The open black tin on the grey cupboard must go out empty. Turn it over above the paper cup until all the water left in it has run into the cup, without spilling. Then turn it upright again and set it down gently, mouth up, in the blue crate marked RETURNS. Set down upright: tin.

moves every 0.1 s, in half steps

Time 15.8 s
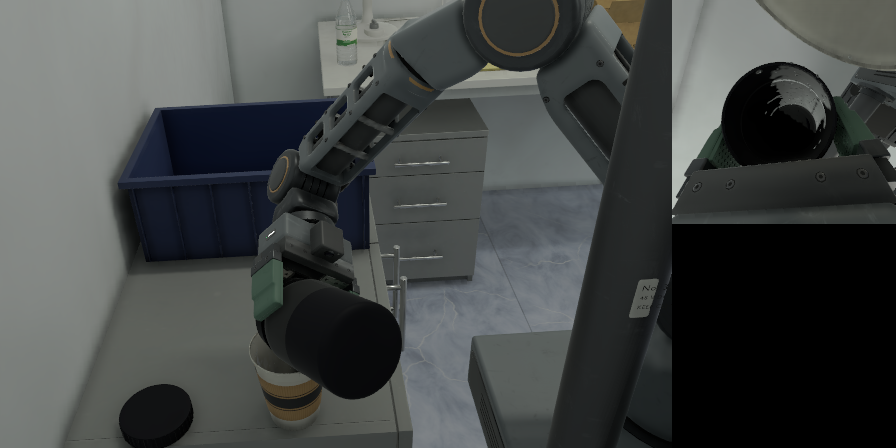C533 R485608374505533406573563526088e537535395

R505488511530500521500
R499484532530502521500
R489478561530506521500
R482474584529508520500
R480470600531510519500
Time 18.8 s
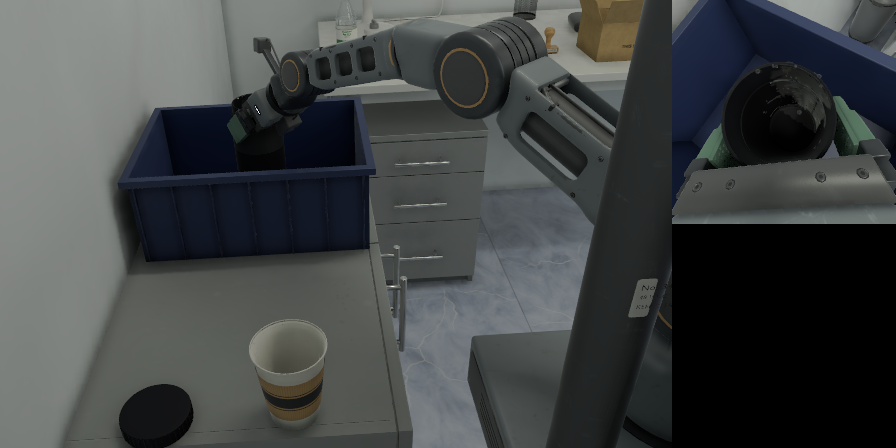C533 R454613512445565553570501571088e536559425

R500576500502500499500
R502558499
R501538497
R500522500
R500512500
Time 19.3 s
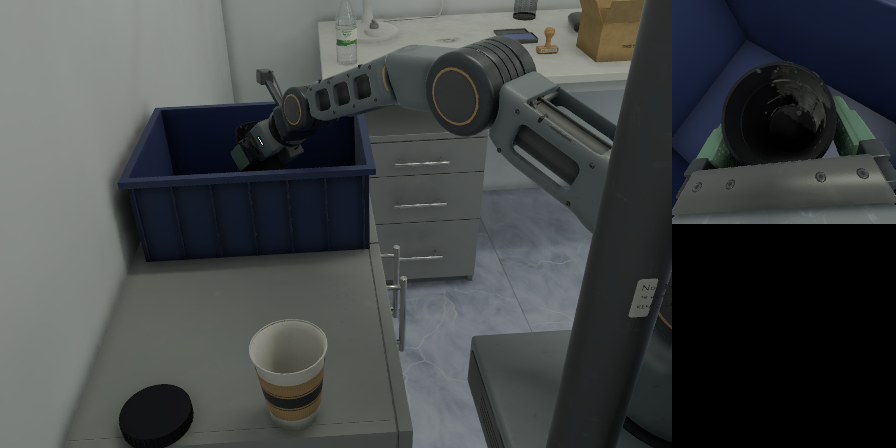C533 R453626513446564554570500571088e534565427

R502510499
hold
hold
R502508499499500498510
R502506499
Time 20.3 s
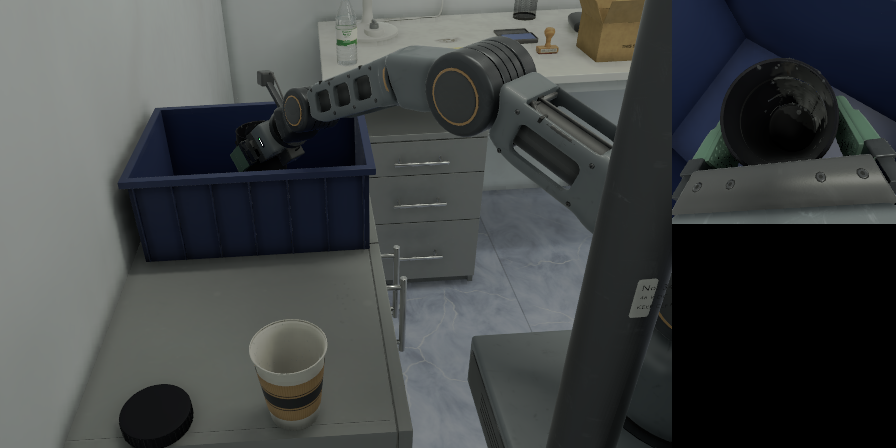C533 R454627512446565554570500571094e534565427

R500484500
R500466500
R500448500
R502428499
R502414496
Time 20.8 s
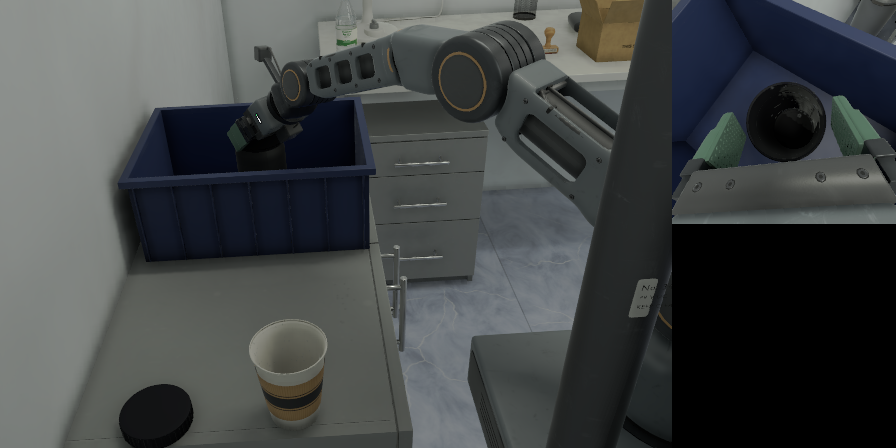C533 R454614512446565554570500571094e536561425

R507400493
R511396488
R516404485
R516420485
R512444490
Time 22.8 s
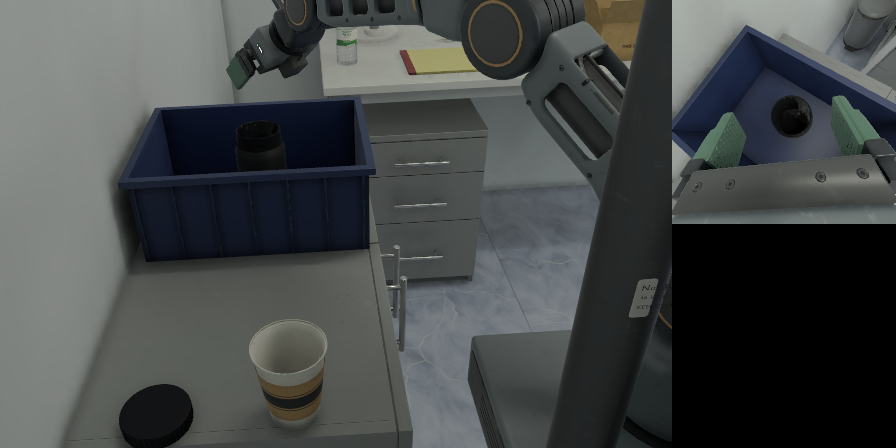C533 R458587508446565554570500571094e542546419

hold
hold
hold
hold
hold
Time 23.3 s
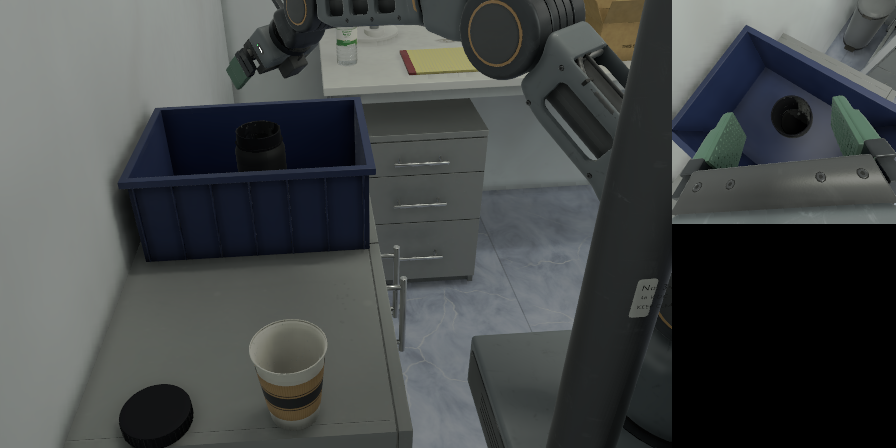C533 R458587508446565554570500571094e542546419

done
